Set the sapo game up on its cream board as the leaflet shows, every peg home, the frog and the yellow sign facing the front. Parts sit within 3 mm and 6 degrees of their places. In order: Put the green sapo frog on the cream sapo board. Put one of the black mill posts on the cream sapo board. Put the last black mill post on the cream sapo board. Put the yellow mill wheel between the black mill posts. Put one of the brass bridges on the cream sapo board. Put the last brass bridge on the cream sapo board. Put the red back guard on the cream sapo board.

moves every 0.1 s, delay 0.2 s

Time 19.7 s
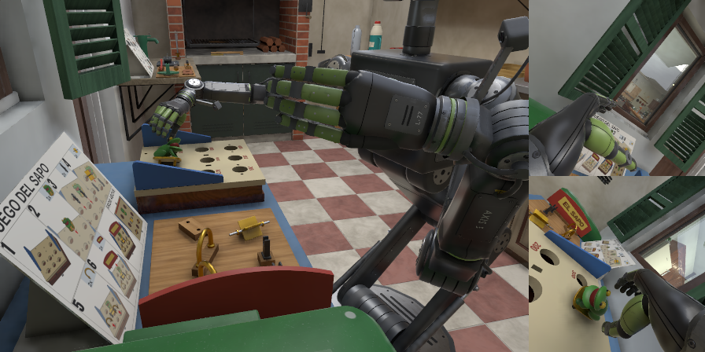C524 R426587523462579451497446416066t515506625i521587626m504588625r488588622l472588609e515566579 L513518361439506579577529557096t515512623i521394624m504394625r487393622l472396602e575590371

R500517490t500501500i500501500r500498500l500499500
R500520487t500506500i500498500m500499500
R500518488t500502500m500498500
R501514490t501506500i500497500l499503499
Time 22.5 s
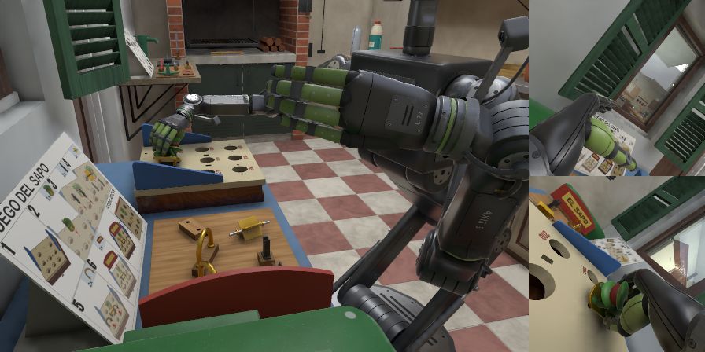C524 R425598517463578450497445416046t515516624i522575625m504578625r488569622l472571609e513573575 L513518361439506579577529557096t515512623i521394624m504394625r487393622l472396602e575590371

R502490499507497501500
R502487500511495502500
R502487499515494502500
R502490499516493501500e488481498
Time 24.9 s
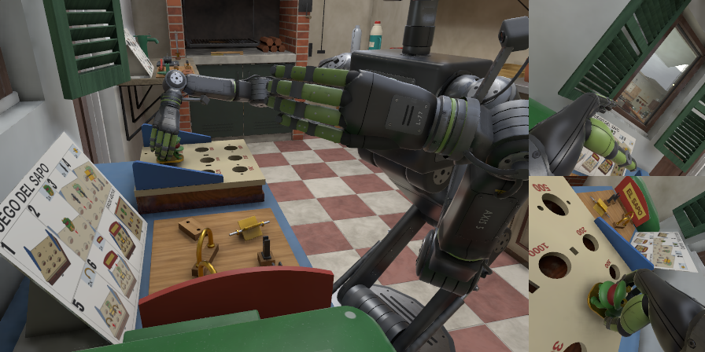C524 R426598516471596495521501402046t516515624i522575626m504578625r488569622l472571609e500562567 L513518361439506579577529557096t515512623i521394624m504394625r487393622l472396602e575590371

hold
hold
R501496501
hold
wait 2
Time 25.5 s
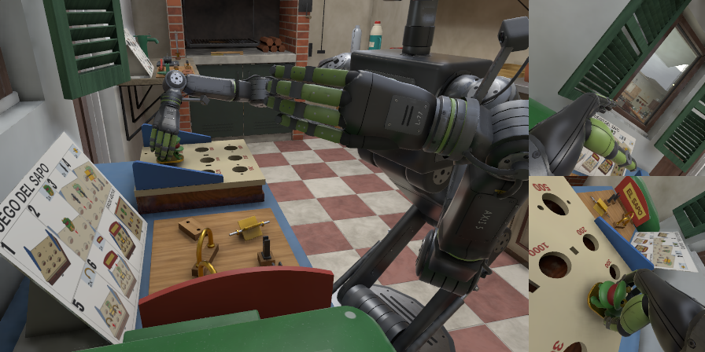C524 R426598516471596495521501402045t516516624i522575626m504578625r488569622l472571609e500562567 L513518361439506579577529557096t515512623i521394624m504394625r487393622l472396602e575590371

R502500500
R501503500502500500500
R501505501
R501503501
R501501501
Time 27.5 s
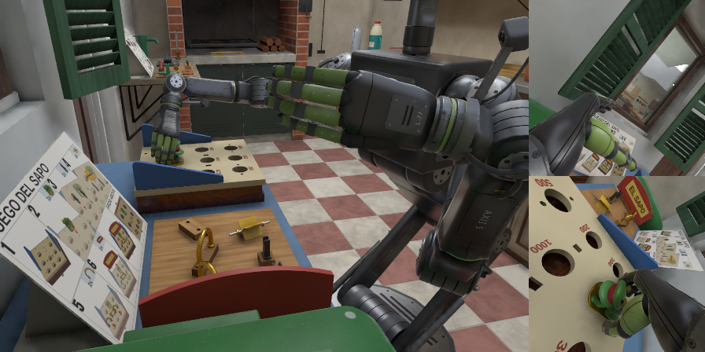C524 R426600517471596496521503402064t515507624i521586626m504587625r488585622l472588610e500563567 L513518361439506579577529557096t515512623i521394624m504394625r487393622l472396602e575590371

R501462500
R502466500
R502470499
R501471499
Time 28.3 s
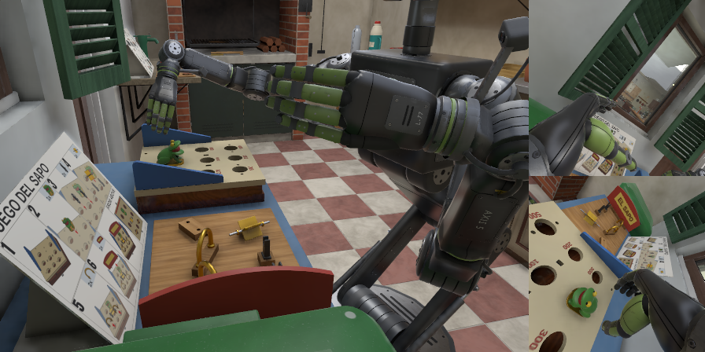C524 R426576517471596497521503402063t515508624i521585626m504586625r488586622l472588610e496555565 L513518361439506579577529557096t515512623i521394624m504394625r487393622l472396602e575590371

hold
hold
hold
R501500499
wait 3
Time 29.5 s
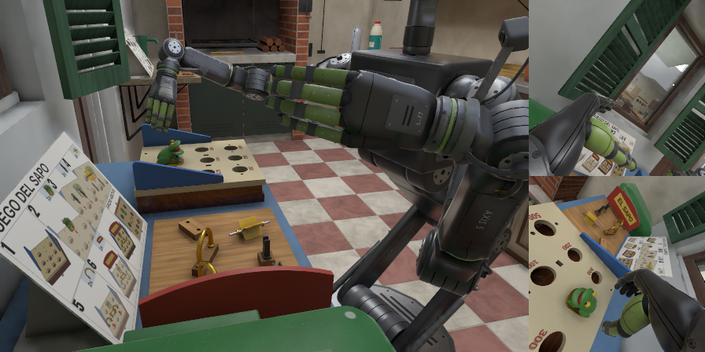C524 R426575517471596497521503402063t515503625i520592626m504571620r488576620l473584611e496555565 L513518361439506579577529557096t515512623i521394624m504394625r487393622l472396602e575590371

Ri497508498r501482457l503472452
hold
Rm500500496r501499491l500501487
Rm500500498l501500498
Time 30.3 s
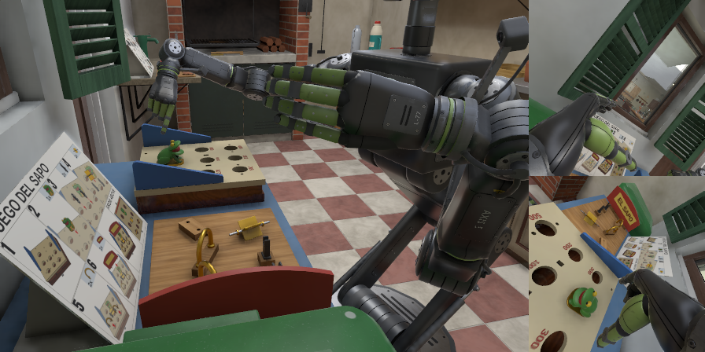C524 R427576518471596497520503402072t515488623i515606624m506544574r490540567l479538561e497555565 L512518362440506580578529556096t515512623i521394624m504394625r487393622l472396602e575590371

B471544446
B469546443
B471544446
R498501500499500500500 B476536455
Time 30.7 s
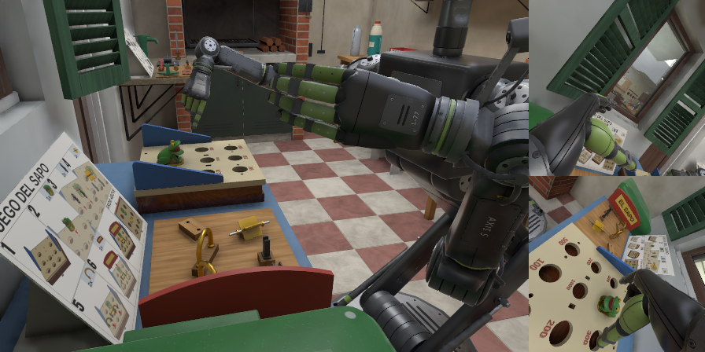C524 R456575532470595502504503400072t515487623i515606624m506544574r490540566l479539560e533555568 L516518364454506589585529543096t515512623i521394624m504394625r487393622l472396602e577590363

B483526467
B492513483
hold
hold
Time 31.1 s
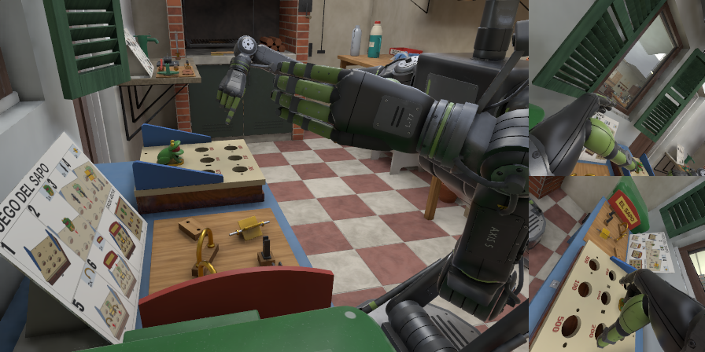C524 R475575538470595504494503400072t515487623i515606624m506544574r490540566l479539560e554555566 L517518365463505593589529534096t515512623i521394624m504394625r487393622l472396602e578590359

hold
hold
hold
hold
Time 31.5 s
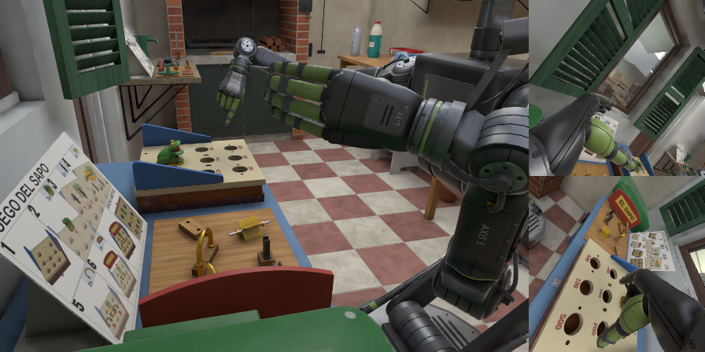C524 R473576539471596504494502400072t515487623i515606624m506544574r490540566l479539560e555555566 L515518366463506593590529534096t515512623i521394624m504394625r487393622l472396602e578590358

hold
hold
hold
R504495487500499500500t500502501i500498501
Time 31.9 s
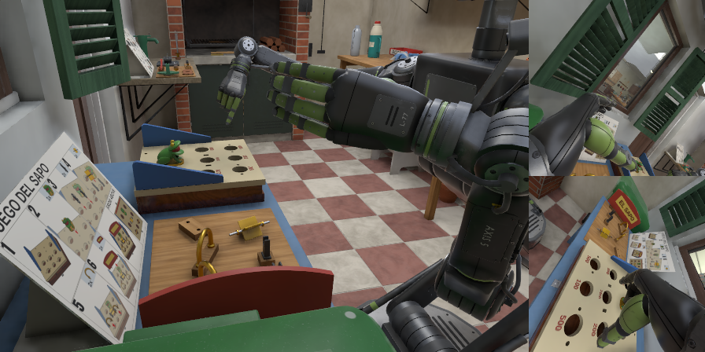C524 R474575539471596504494502400072t515487623i515606624m506544574r490540566l479539560e555555566 L515518366463506593589529534096t515512623i521394624m504394625r487393622l472396602e578590358

R508492472t500512502i500488502
R510495460500498501500
R512499453500497501500t500513501i500486501
R512502450499497500500t500508500i500489500
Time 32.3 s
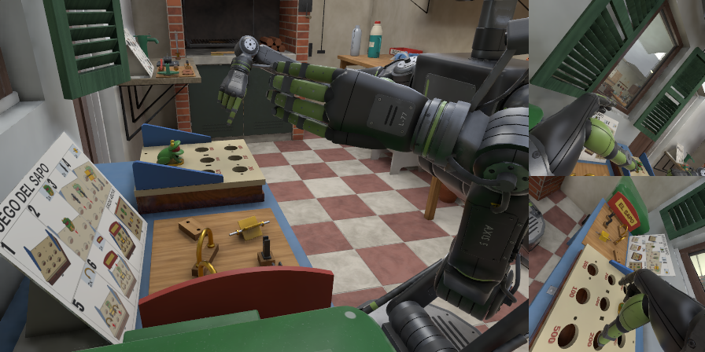C524 R476574531470595504495502400063t515493624i515598625m506544574r490540566l479539560e555555566 L515518366463506593589529534096t515512623i521394624m504394625r487393622l472396602e578590358

R512504450499497500500i500490500
R513506450499497500500t500503498i500490499
R513507451499497500500t500508500i500489500
R512507450499496500500t500511500i500488500
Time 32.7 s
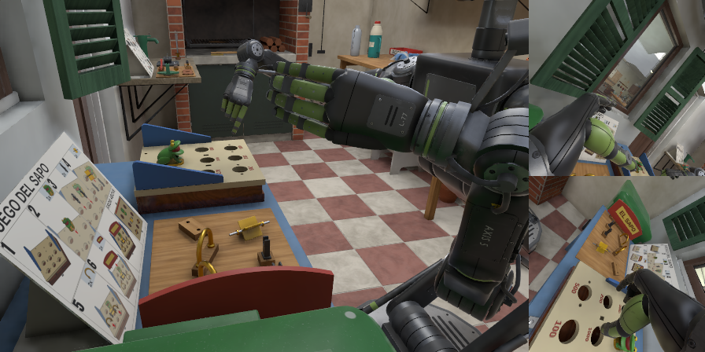C524 R481575509470595502500502400045t515504625i515584626m506544574r490540566l479539560e553559563 L515518365463506593589529534096t515512623i521394624m504394625r487393622l472396602e578590358

R512508451500496501500t500511500i500495500
R512508451500497501500t500509500i500495500e488507483
R512509451499497500500t500509500
R512509452499497500500t500501499i500495499l500500499
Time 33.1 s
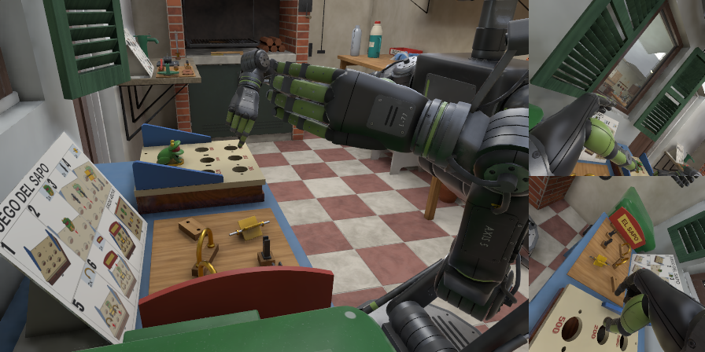C524 R486579485469595499505501400027t515516625i515573625m506544574r490540566l479539560e547564555 L515518365463506593589529534096t515512623i521394624m504394625r487393622l472396602e578590358

R513511452499497501500t501511498i502485497m500500498r500500498l500500498
R513511452499497501500t500503499i500496499m499500500r500500499l500500499
R512511452499497500500t501512498i501491498m500500498r500500498l500501498
R512511452500497500500t500498501i499508502m500500501r500500501l500500501
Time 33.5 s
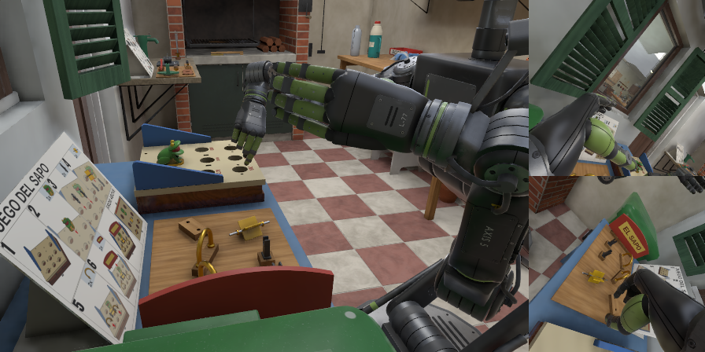C524 R491584466469595497509500400015t515523624i516563624m506544573r490540565l479539559e542568547 L515518365463506593589529534096t515512623i521394624m504394625r487393622l472396602e578590358

R512512452500497501500t499498501
R512513453499497501500
R512514453499497501500
R512514453499497501500t500499500
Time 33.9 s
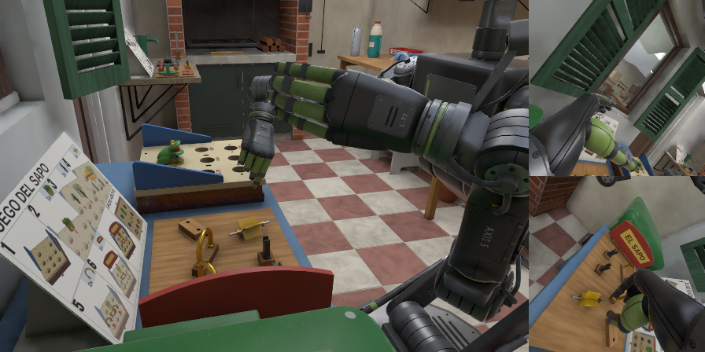C524 R496589445469595495514500401017t515525624i515569625m506544574r490540566l478539560e537572533 L515518365463506593589529534096t515512623i521394624m504394625r487393622l472396602e578590358

R512514454499497501500
R511515459
R510515464499498500500
R507514474499498500500
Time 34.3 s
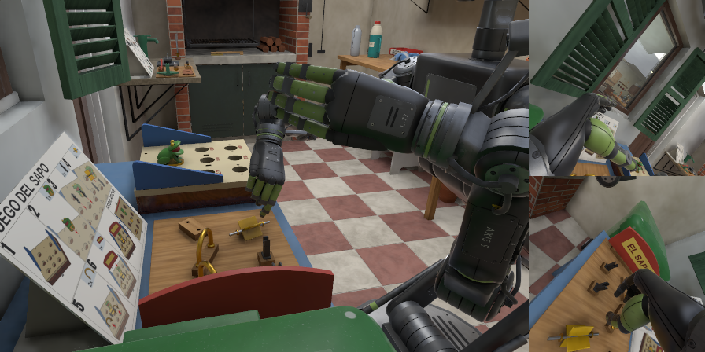C524 R501596422469595493518499402018t515524624i515570626m506544574r490540566l478539560e534576515 L516518365463506593589529534096t515512623i521394624m504394625r487393622l472396602e578590358

R505512484
R503507494500499501500
hold
hold
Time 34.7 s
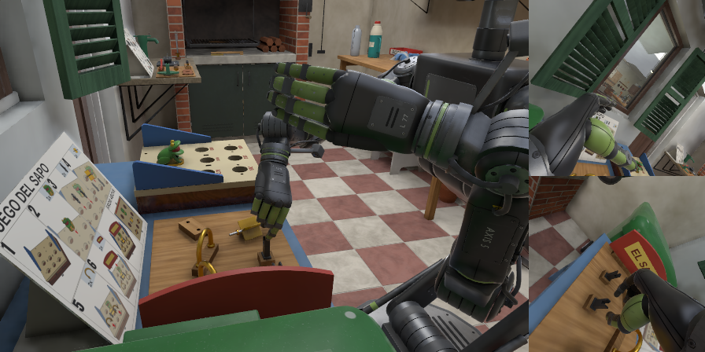C524 R503601414469595492520498402018t515524624i515570626m506544574r490540566l478539560e534578509 L516518365463506593589529534096t515512623i521394624m504394625r487393622l472396602e578590358

hold
R501499500
hold
R501505501
R501516501499499500500
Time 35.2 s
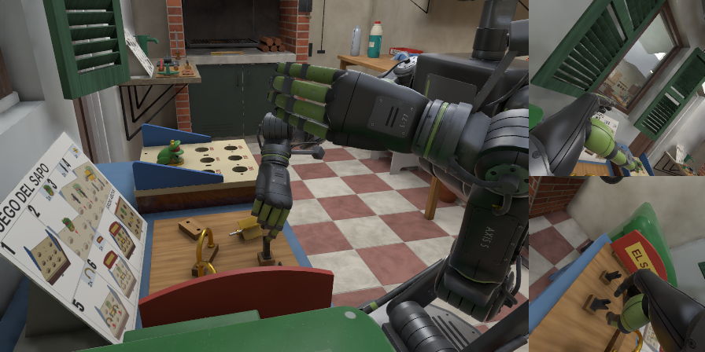C524 R503602413468595492520499402018t515524624i515570626m506544574r490540566l478539560e535578508 L516518365463506593589529534096t515512623i521394624m504394625r487393622l472396602e578590358

R500522501
R500519501
R501511501
R501504501500500500500
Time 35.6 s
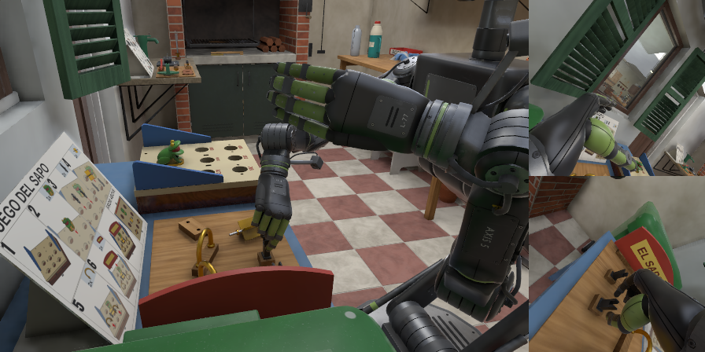C524 R503609413469595491521498402018t515523624i515570626m506544574r490540566l478539560e537582509 L515518365463506593589529534096t515512623i521394624m504394625r487393622l472396602e578590358

hold
hold
Rt500505500i500494500
hold
Ri500494499
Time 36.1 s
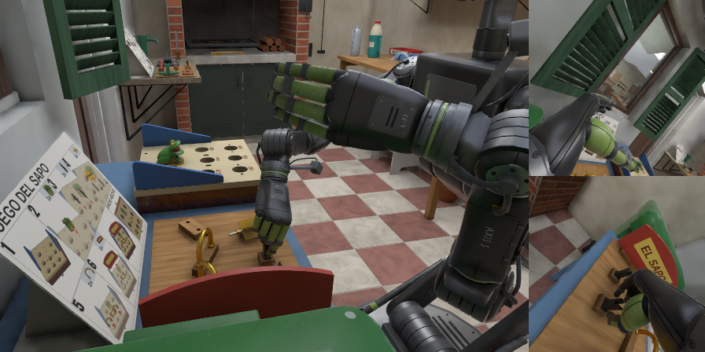C524 R503611413469595491521498402018t515524624i515570626m506544574r490540566l478539560e537582509 L516518365463506593589529534096t515512623i521394624m504394625r487393622l472396602e578590358

Rt500504500i500494499
Rt500503500i500495500
Rt500504500
Rt500504500i500501500
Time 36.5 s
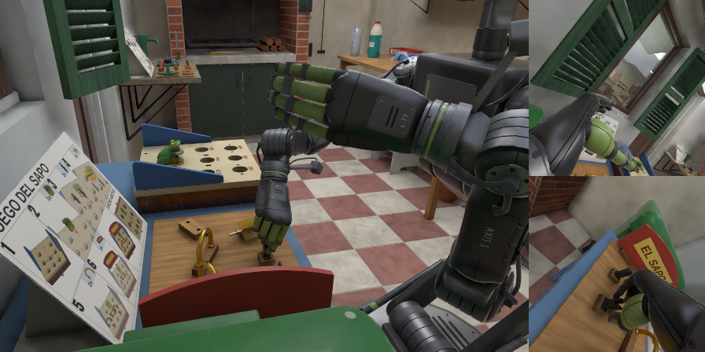C524 R503611413469595491521498402010t515529624i516563625m506544574r490540566l478539560e537582509 L516518365463506593589529534096t515512623i521394624m504394625r487393622l472396602e578590358

Rt500502500i500497499
Rt500506498i501492497m500500498r500500498l501501498
Rt501510497i502487496m500500497r500500497
Rm500500497l501501497
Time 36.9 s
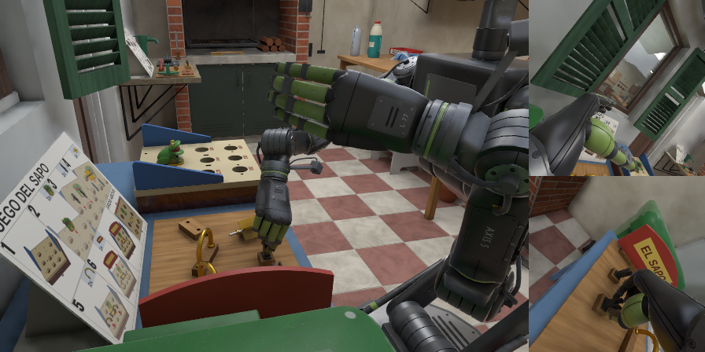C524 R503611413469595491521498402006t515531624i515561625m506544574r490540566l478539560e537582509 L516518365463506593589529534096t515512623i521394624m504394625r487393622l472396602e578590358

Rt501511497m500500497r500500497l501500497
Rm500500497r500500497
Rm500500497l500500498
Rm500500497r500500497l500500498
hold
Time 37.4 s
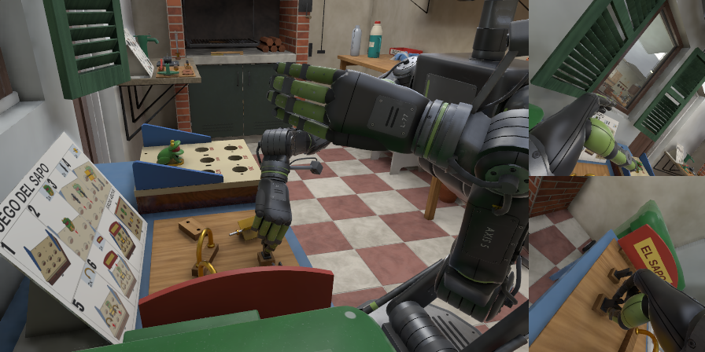C524 R503611413469595491521498402006t515531624i516559625m506544570r490540562l479540556e537582509 L516518365463506593589529534096t515512623i521394624m504394625r487393622l472396602e578590358

Rm500500497r500501497l500501498
R500498502
hold
Rm500500497r500501498l500501498
hold
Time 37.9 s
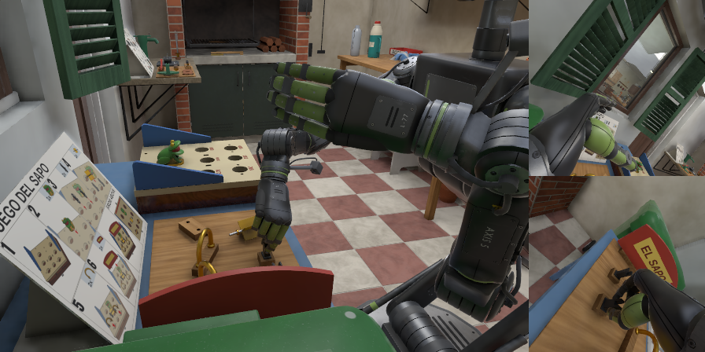C524 R503611413469595491521498402006t515531624i516559625m507544566r490541558l478541553e537582509 L516518365463506593589529534096t515512623i521394624m504394625r487393622l472396602e578590358

hold
R501495502m500501499r499502499
R501492501
R501486501
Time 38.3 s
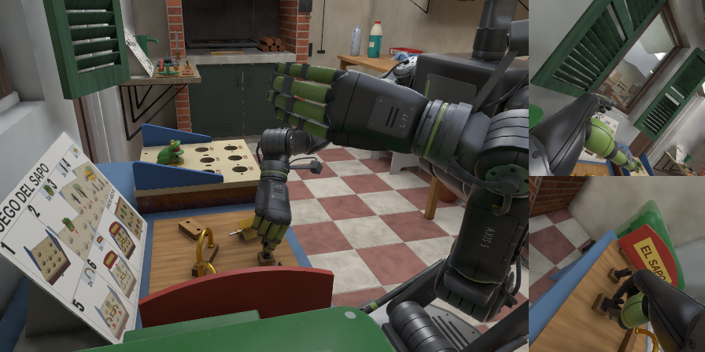C524 R503611413469595491521498402006t515531624i516559625m507544563r490541556l478541551e537582509 L516518365463506593589529534096t515512623i521394624m504394625r487393622l472396602e578590358

R501481501
R500474501
R500471500
R501479500
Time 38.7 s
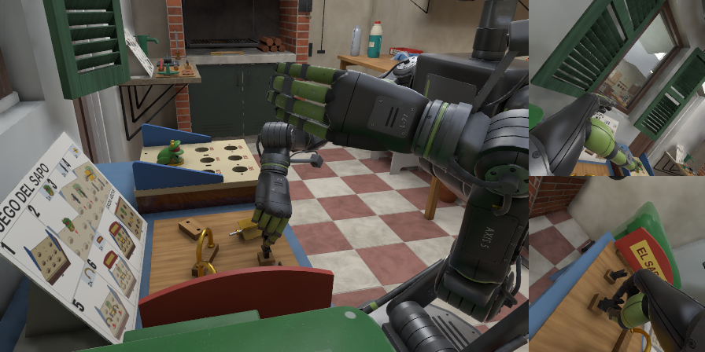C524 R503604414469595491521498402006t515531624i516559625m507545563r490543556l478542551e535579509 L516518365463506593589529534096t515512623i521394624m504394625r487393622l472396602e578590358

hold
hold
hold
R497489509500503500500
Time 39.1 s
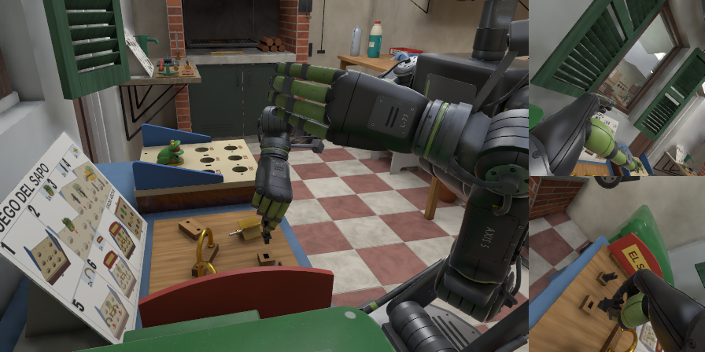C524 R503598414469595491521498402006t515531624i516559625m507545563r490543556l478542551e534577508 L516518365463506593589529534096t515512623i521394624m504394625r487393622l472396602e578590358

R493479519500507500500
R488475530499511500500
R485478539500515500500
R482481544500517500500
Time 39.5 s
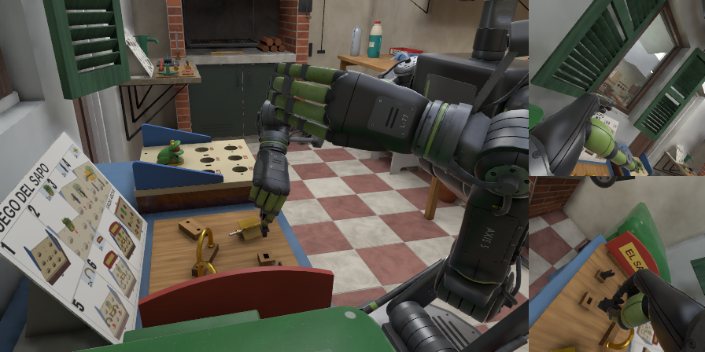C524 R501593419468595493514498401006t515531624i516559625m507545563r490543556l478542551e533574513 L516518365463506593589529534096t515512623i521394624m504394625r487393622l472396602e578590358

R482483545500517500500
R482485546500517500500
R482486546501517500500
R481487546501518500500
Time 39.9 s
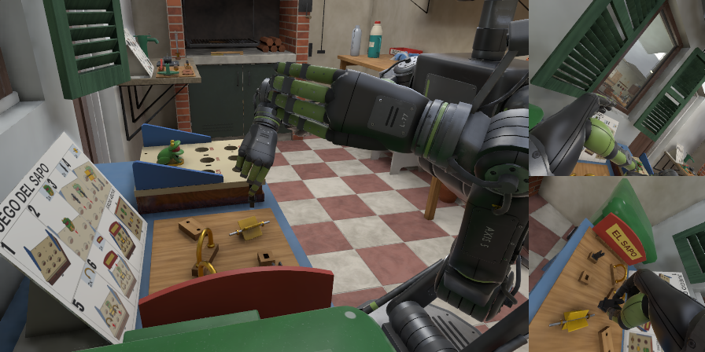C524 R493585438468595501490497401006t515531624i516559625m507545563r490543556l478542551e534572526 L515518365463506593589529534096t515512623i521394624m504394625r487393622l472396602e578590358

R481488546501518501500
R481489547501517501500
R482490546500517500500
R481491546500518500500
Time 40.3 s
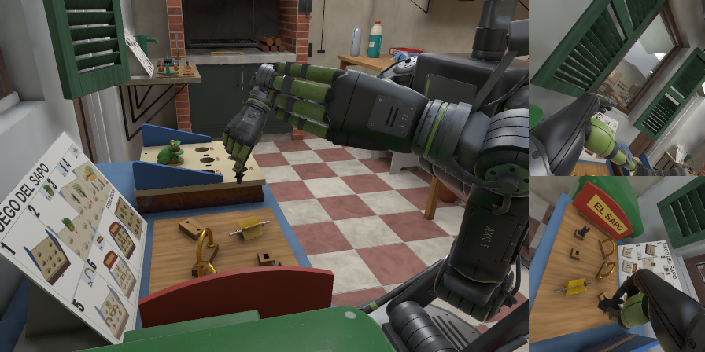C524 R485581456469595509467498406006t515531624i516559625m507545563r490543556l478542551e536569535 L515518365463506593589529534096t515512623i521394624m504394625r487393622l472396602e578590358

R481492546501518500500
R481493546501517500500
R481493546500517501500
R481495546500518501500
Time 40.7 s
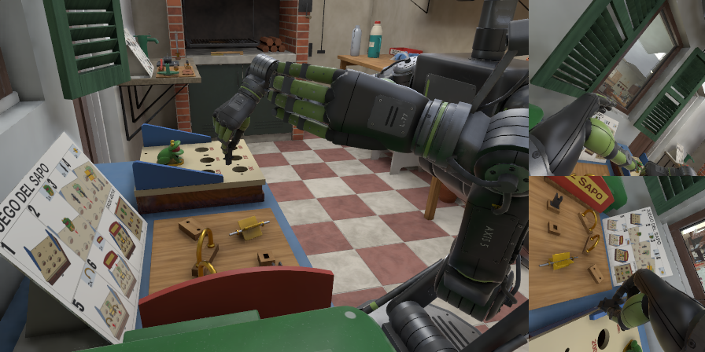C524 R477578476473595517443498418006t515531624i516559625m507545563r490543556l478542551e540567544 L515518365463506593589529534096t515512623i521394624m504394625r487393622l472396602e578590358

R482496546501518500500
R482498547501518500500
R481499546501517501500
R481502546501517501500
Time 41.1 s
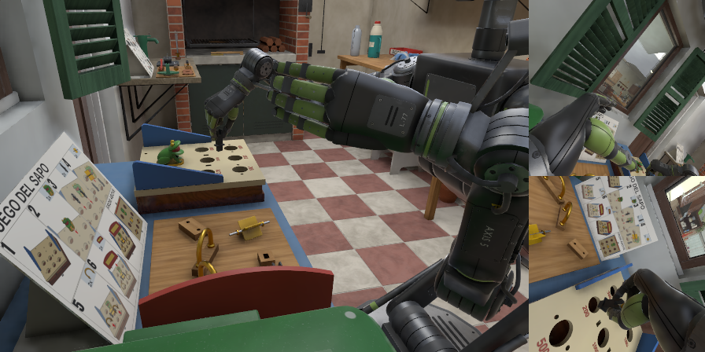C524 R468576497478595523424498436006t515531624i516559625m507545563r490543556l478542551e543564551 L515518365463506593589529534096t515512623i521394624m504394625r487393622l472396602e578590358

R481504545500518500500
R482509544500517500500
R483514543501516501500e503499504
R487520534501513501500e503501503
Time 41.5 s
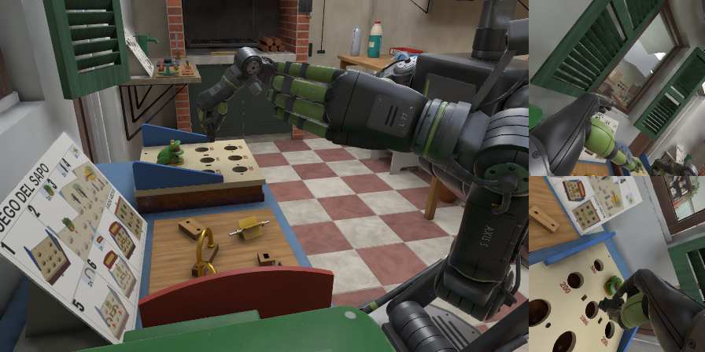C524 R460578517485595528409499458006t515531624i516559625m507545563r490543556l478542551e545562554 L515518365463506593589529534096t515512623i521394624m504394625r487393622l472396602e578590358

R491523524501510501500
R495521513
R499515504500502500500
R501507500
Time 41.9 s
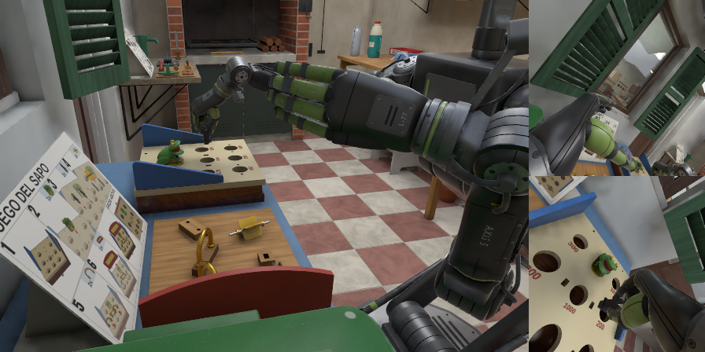C524 R454586532491595531403498477006t515531624i516559625m507545563r490543556l478542551e547563555 L515518366463506593589529534096t515512623i521394624m504394625r487393622l472396602e578590358

hold
Ri502491497
hold
hold
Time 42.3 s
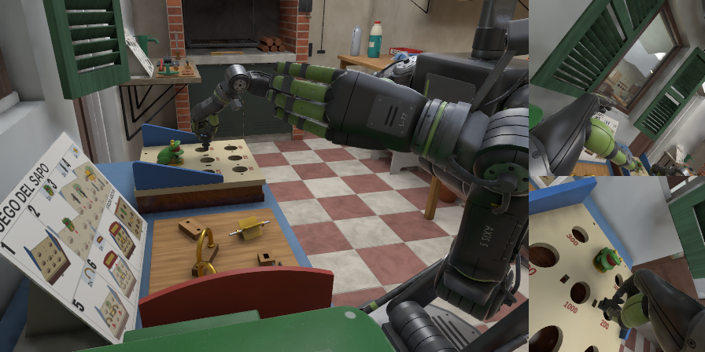C524 R453591534492595531402499479006t515531624i516559625m507545563r490543556l478542551e547565555 L515518365463506593589529534096t515512623i521394624m504394625r487393622l472396602e578590358

hold
R501498499
R501498498
hold
hold
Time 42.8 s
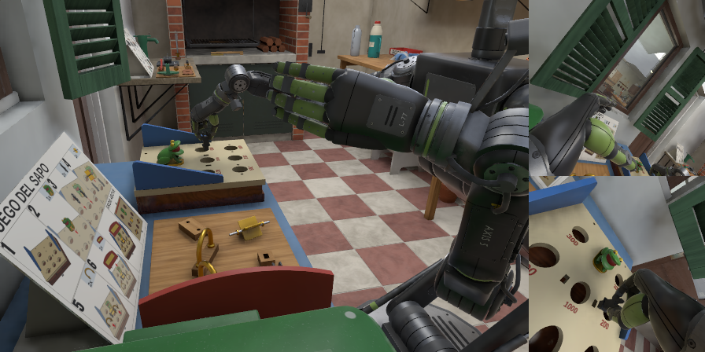C524 R453591533492595531402499479006t515531624i517559625m507545563r490543556l478542551e547565555 L515518366463506593589529534096t515512623i521394624m504394625r487393622l472396602e578590358

hold
R501505499501501502500
R501510499501501504500
R501510499
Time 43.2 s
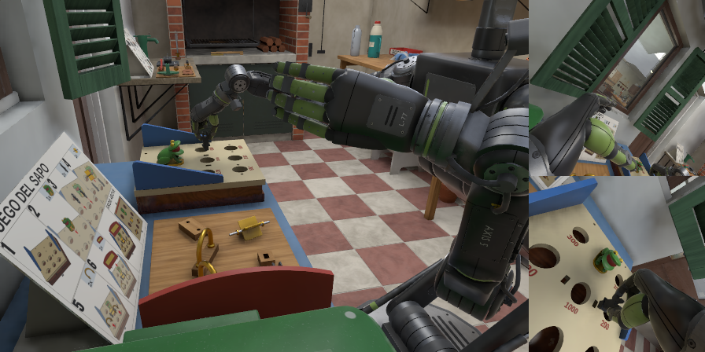C524 R453591533491595531402498479006t515531624i517560625m507545563r490543556l478542551e547565555 L515518365463506593589529534096t515512623i521394624m504394625r487393622l472396602e578590358

R500505500
R501504500
R501503500t502511496
R501501500
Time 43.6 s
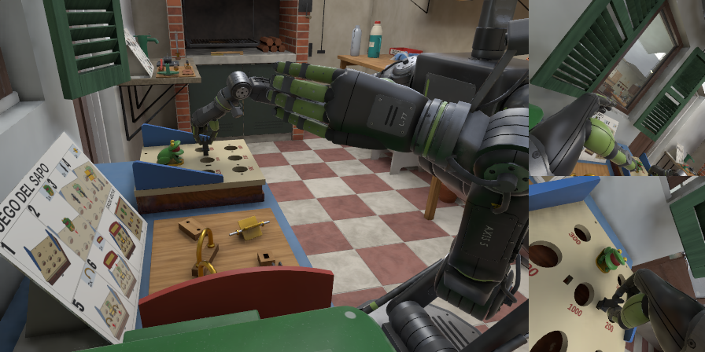C524 R453595533489594532402495479006t515531624i517560625m507545563r490543556l478542551e549567555 L515518366463506593589529534096t515512623i521394624m504394625r487393622l472396602e578590358

hold
hold
hold
R501502499
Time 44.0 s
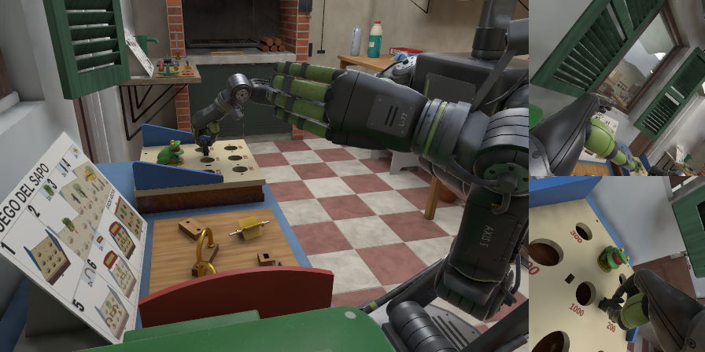C524 R453596533489594532402496479006t516532623i516560625m507545563r490543556l478542551e549567555 L515518365463506593589529534096t515512623i521394624m504394625r487393622l472396602e578590358

R501505499499501501500
R501506500
R501504500
hold
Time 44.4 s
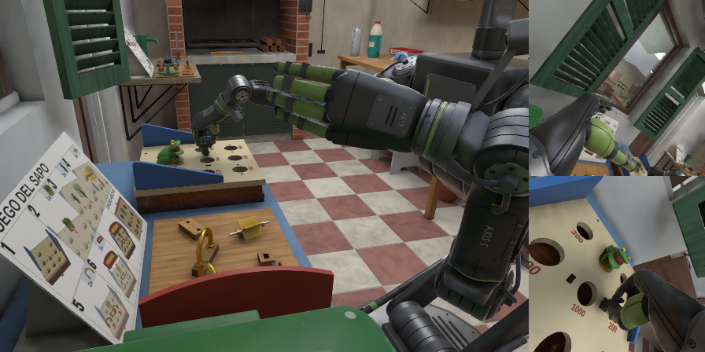C524 R453598533489594531402495480006t516532623i516560625m507545563r490543556l478542551e549568555 L515518365463506593589529534096t515512623i521394624m504394625r487393622l472396602e578590358

hold
R501499499
hold
hold
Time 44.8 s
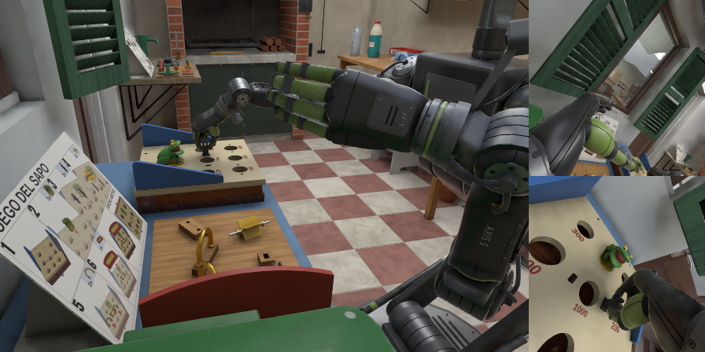C524 R453599533489594531402495480006t516532623i516560625m507545563r490543556l478542551e550569556 L515518365463506593589529534096t515512623i521394624m504394625r487393622l472396602e578590358

hold
Rt500505499i500495499
Rt500501500i500499500
Rt500498500i500502500
Rt500496500i500504500
Rt500493500i500509500m500500502r500499502l500499501
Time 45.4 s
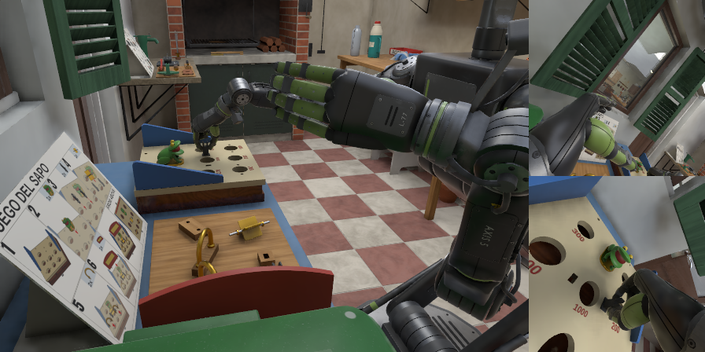C524 R453599533489594531402495480007t516531624i516561625m507545563r490543556l478542551e550569555 L515518365463506593589529534096t515512623i521394624m504394625r487393622l472396602e578590358

R501499500t500492500i499508500m500497504r501497503l500499504
Rt499496501m500498507r500498506l500499503
Rm500498508r500499504l501499505
R501491500r500500503
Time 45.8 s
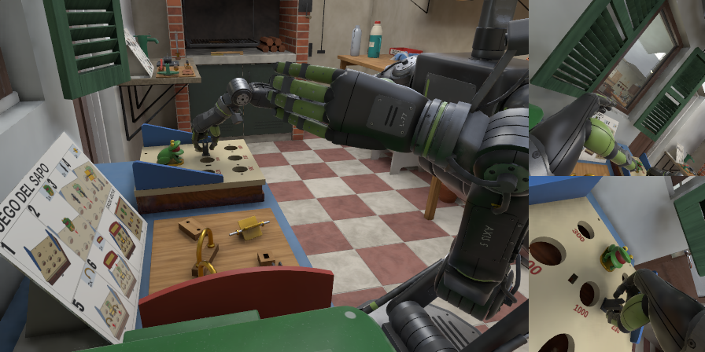C524 R453599532489594531402495480018t516524624i516569625m507543565r490541558l478540553e549569555 L515518365463506593589529534096t515512623i521394624m504394625r487393622l472396602e578590358

R501478500m499501505r500500502l500500503
R503472494500498500500m500501502r500500502l500500502
R508476484501495500500r500500502
R513482472501491500500m500500501r500500502
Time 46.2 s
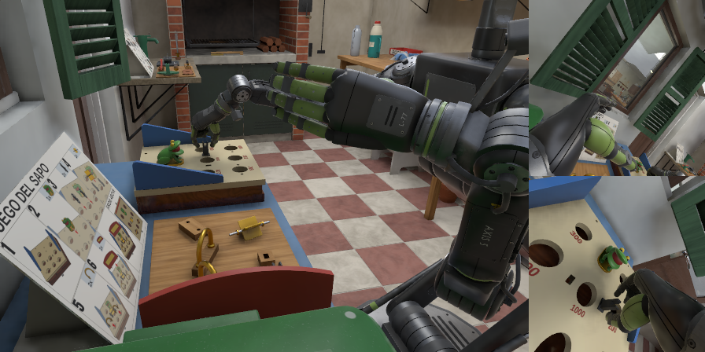C524 R453593532488594531402494480018t515523625i515570625m506543573r490540562l478540557e548566556 L515518366463506593589529534096t515512623i521394624m504394625r487393622l472396602e578590358

R517487461500487499500r500500502l501500501
R519490453500485499500r500500502
R520493451500484500500
R520495452500484500500l500499501e495501494
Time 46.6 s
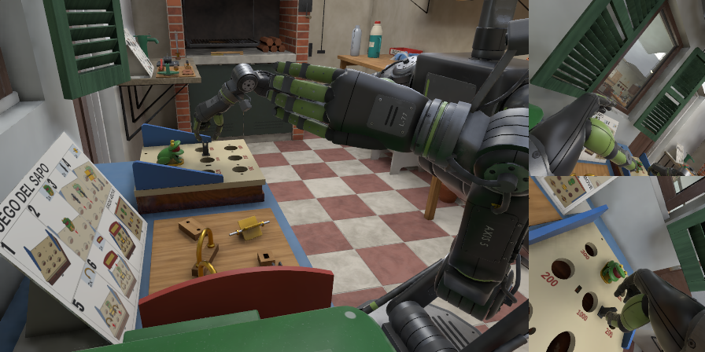C524 R457587521485594530405495468018t515523625i515570625m506543574r490540565l478540559e548566555 L515518365463506593589529534096t515512623i521394624m504394625r487393622l472396602e578590358

R520497453500484499500
R520497452500484499500
R520498451500484499500
R520498452500484499500
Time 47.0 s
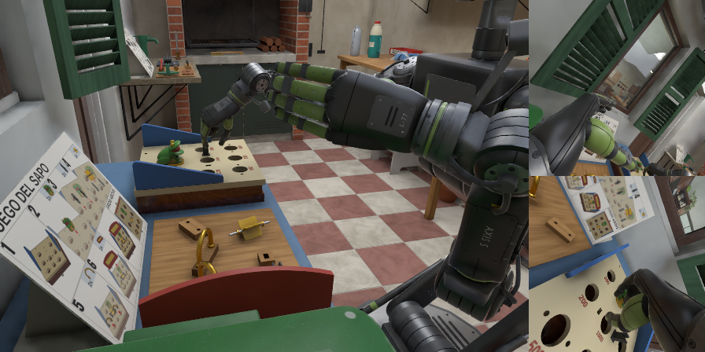C524 R467585497477594526418496443018t515523625i515570625m506543574r490540566l479539560e545568551 L515518365463506593589529534096t515512623i521394624m504394625r487393622l472396602e578590358

R520499452500484499500
R520499452499484499500
R520500452499484499500
R520501453500484500500
